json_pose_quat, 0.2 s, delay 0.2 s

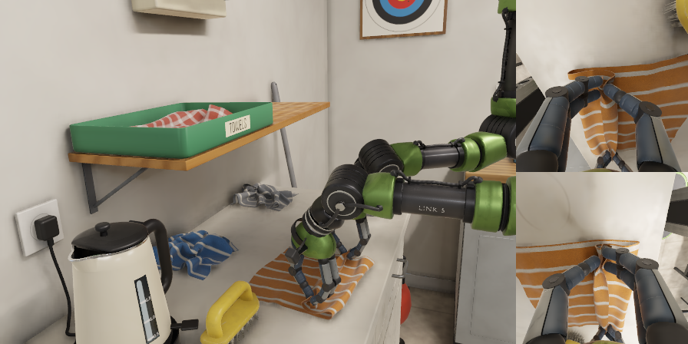R 398 6 30, 0 -1 -100, -100 1 0, 3, tips 0 -11 143, 12 9 145, -12 9 145. L 411 216 32, 0 0 -100, 96 -27 0, 2, tips 0 11 143, 12 -8 145, -12 -9 145. Base. Camera 164 905 482, 44 -86 -26, -89 -44 -5
{"right": {"position": [0.398, 0.006, 0.030], "rotation": [0.004, 0.702, -0.712, 0.001], "gripper": 0.003, "thumb": [0.000, -0.011, 0.143], "index": [0.012, 0.009, 0.145], "middle": [-0.012, 0.009, 0.145]}, "left": {"position": [0.411, 0.216, 0.032], "rotation": [0.000, 0.796, 0.606, 0.000], "gripper": 0.002, "thumb": [0.000, 0.011, 0.143], "index": [0.012, -0.008, 0.145], "middle": [-0.012, -0.009, 0.145]}, "base": [0.000, 0.000, 0.000]}

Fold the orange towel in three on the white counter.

{"right": {"position": [0.436, 0.007, 0.030], "gripper": 0.037, "thumb": [0.000, -0.028, 0.146], "index": [0.012, 0.027, 0.147], "middle": [-0.012, 0.027, 0.147]}, "left": {"position": [0.449, 0.216, 0.031], "rotation": [0.000, 0.795, 0.606, 0.000], "gripper": 0.038, "thumb": [0.000, 0.028, 0.145], "index": [0.012, -0.028, 0.146], "middle": [-0.012, -0.027, 0.147]}}
